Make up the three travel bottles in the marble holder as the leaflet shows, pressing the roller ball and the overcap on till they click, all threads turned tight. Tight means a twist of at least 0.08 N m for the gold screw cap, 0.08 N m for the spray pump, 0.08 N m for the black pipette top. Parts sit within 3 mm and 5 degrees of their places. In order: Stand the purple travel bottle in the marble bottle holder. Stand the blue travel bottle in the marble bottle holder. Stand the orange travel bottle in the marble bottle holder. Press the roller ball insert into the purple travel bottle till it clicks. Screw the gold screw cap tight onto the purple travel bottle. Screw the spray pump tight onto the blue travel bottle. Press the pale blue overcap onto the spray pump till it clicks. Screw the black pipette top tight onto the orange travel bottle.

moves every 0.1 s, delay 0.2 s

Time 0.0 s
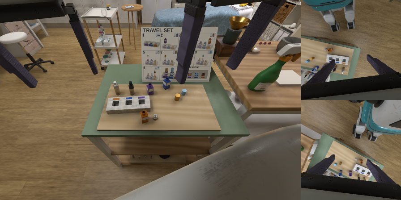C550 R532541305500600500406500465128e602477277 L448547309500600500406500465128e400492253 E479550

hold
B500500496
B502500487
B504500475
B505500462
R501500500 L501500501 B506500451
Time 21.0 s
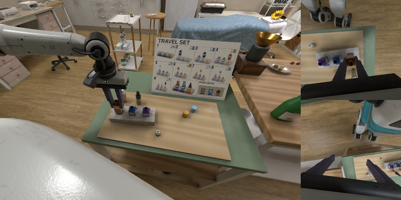C548 R576542256500600500411500546128e602478186 L464604335500600500400500510030e393523313 E527548

L500516500
L500515500e500510502
L500512500500500500514
L499507500
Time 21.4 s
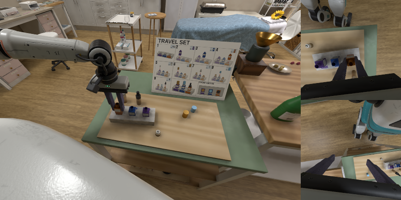C548 R576542256500600500411500546128e602478186 L464609335500600500400500510030e394524314 E527548

hold
hold
hold
hold
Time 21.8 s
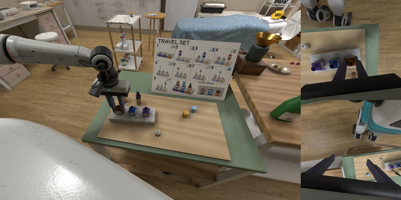C548 R576542256500600500411500546128e602478186 L464613335500600500400500510030e394527314 E527548

hold
hold
L500492500
L501481500
L503469499500499500500
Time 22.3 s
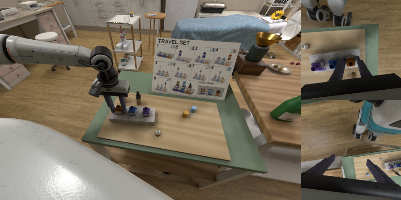C548 R576542256500600500411500546128e602478186 L464613335500600500400500510044e394527314 E527548

L506463496500497500500
L519472489500490500500
L534487482500483500500
L546502476499478500500e540482524
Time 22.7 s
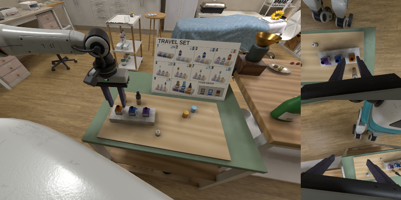C548 R576542256500600500411500546128e602478186 L466599334500600501400500506044e393525313 E527548

L552511472499475500500e550481526
L554513471500473500500
L554514471500472500500
L551517473500474499500
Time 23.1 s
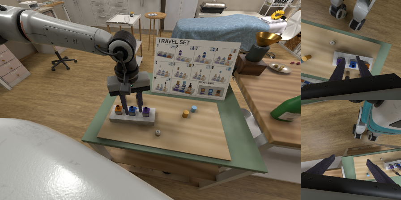C548 R576542256501600500411500546128e602478186 L486600323499600500404499472044e410517322 E527548

L545520476500478498500
L530520485500485498500
L514517493500492499500
L505510498e507502501
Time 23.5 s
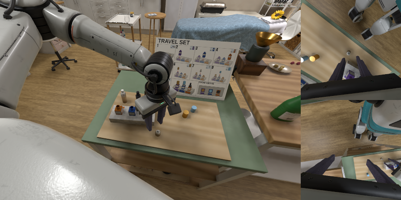C548 R576542256501600500411500546128e601478186 L506608311499600500420499440044e436516330 E527548

hold
hold
hold
L500507501
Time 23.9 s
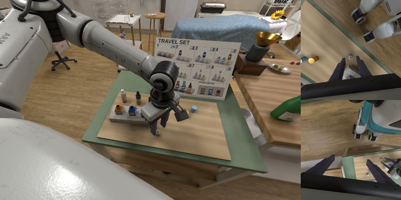C548 R576542256500600500411500546128e602478186 L509611310500600500423500437044e442517330 E527548

L500514501
L500517501
L500515501500500500460
L500510500500500500460
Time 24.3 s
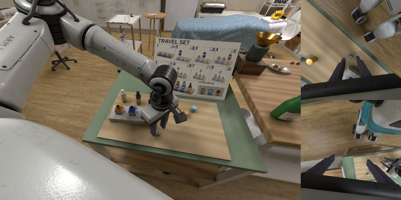C548 R576542256500600500411500546128e602478186 L509615311500600500422500437044e442519331 E527548

L500504500500500500460
L501501500
L500500500500500500473
L500500500
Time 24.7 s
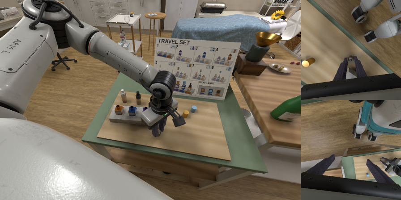C548 R576542256500600500411500546128e602478186 L509619311500600500422500437017e443521331 E527548

hold
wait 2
L500493500
L499485501500499500500
L495474508500495500500
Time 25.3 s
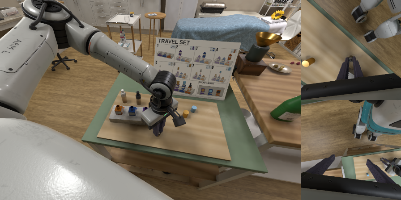C548 R576542256500600500411500546128e602478186 L509619311500600500422500437016e443521331 E527548

L490467516500489500500
L483465527500481500500e471482492
L478469535500476500500
L477475535500476500500
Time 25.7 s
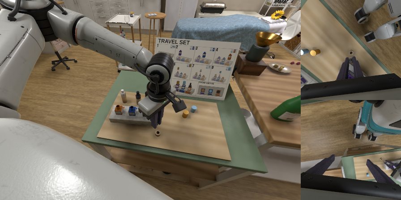C548 R576542256500600500411500546128e602478186 L506606316500600500431500428016e437517330 E527548

L480483531500478501500
L487494522500485501500
L493502512500492501500
L497504505
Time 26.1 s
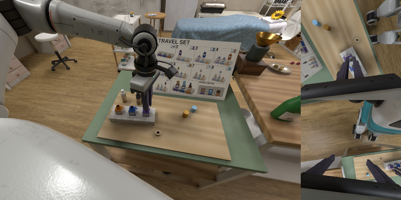C548 R576542256500600500411500546128e602478186 L497597330500600500459500409016e424513327 E527548

hold
hold
hold
L500505499
L500511499
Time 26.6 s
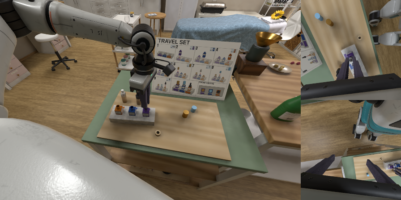C548 R576542256500600500411500546128e602478186 L495598332499600500463500407016e423514326 E527548

L500513499
L500511500
L500510500
L500511499
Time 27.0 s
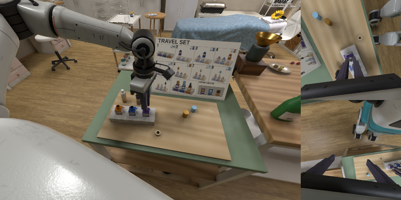C548 R576542256500600500411500546128e602478186 L495602332499600500463500407016e423515327 E527548

L500515499
L500518499
L499518499499500500500
hold
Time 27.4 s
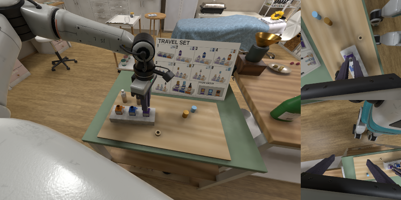C548 R576542256500600500411500546128e602478186 L496603333500600501463501407016e424516328 E527548

hold
L499508499
L499502499499500500523e500497499
L499500499
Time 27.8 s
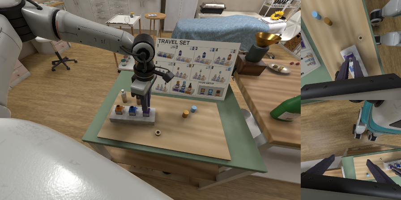C548 R576542257500600500411500546128e602478187 L496603333500600501463501407016e424516328 E527548

hold
hold
hold
hold
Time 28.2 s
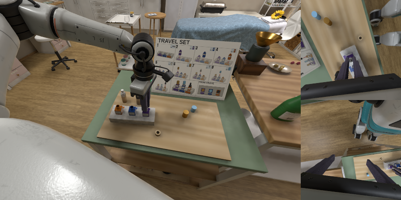C548 R576542256500600500411500546128e602478186 L496603332500600500463500407016e423515327 E527548

hold
hold
hold
hold
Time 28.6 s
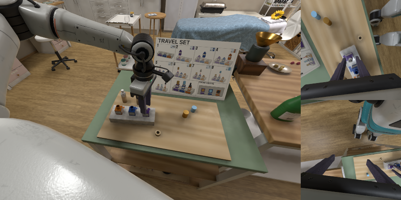C548 R576542256500600500411500546128e602478186 L495603332500600500463500407039e423515327 E527548

L500492501
L502484501500499500500
L508480501500492500500
L517482501500484500500
L531492501500471500500
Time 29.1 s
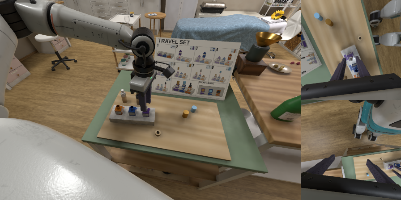C548 R576542256500600500411500546128e602478186 L496599332500600500465500406039e423514327 E527548

L543504502500460500500
L549512503500455500500e553497505
L550515503500453500500e554498501
L550516503501453500500
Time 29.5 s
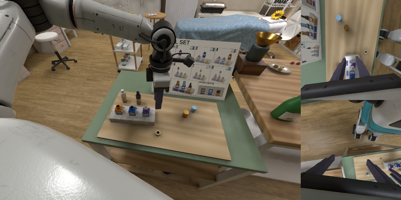C548 R576542256501600500411500546128e602478186 L511597333500600500513500401039e436511328 E527548

L550516503501453499500
L547517503501455499500
L542518503501460499500
L529517502500473499500
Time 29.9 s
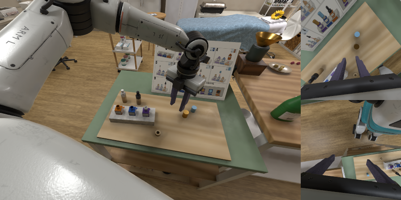C548 R576542256501600500411500546128e602478186 L533603334499600500574500433039e459512327 E527548

L515514502500486499500
L505508501501494500500
hold
hold
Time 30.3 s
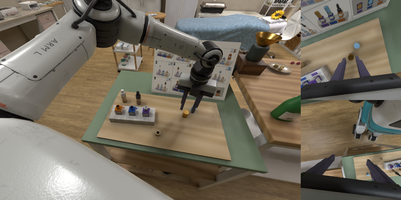C548 R576542256500600500411500546128e602478186 L544610334500600499593500463039e473518325 E527548

hold
hold
hold
L500509500
L500518501
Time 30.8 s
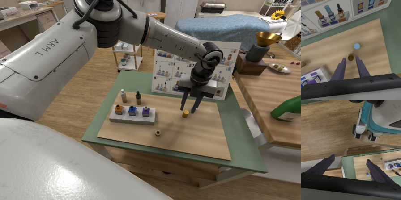C548 R576542256500600500411500546128e602478186 L544610334500600500593501463039e474518325 E527548

L500522501
L500519500500500499461
L500512500
L499505501500500500500
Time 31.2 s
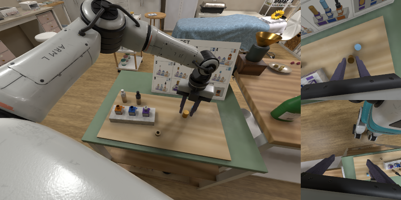C548 R576542256500600500411500546128e602478186 L544617334500600500593500463039e475521325 E527548

L500502501
hold
hold
hold
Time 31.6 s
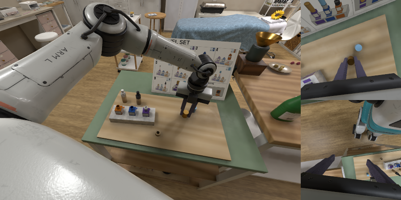C548 R576542256500600500411500546128e602478186 L544620335500600500593500463025e475523325 E527548

hold
L498492499500498500500
L492482499500492500500
L477474499500478500500
L461471498500463500500e464465503
L452471497499454500500e456462500
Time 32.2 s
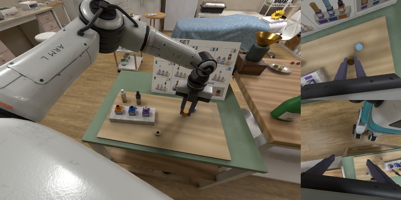C548 R576542256500600500411500546128e602478186 L541615334500600500596500472025e469517326 E527548

L448472497499450501500
L446473496499448501500e448477497
L446474496499448501500e444484495
L449476497499450501500e445493494
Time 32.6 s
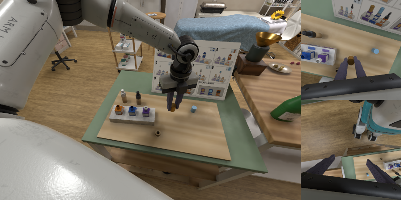C548 R576542256500600500411500546128e602478186 L523604334501600501595499532025e454505326 E527548

L453480497499454501500
L466491498499467501500
L480501499500481501500
L491504500500491501500
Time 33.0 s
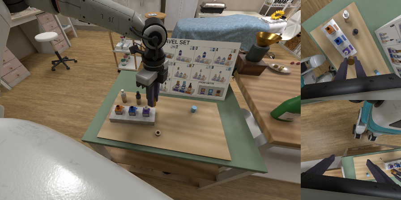C548 R576542256500600500411500546128e602478186 L501593332501600500548499588025e430500323 E527548

hold
hold
hold
L500505501500496500500
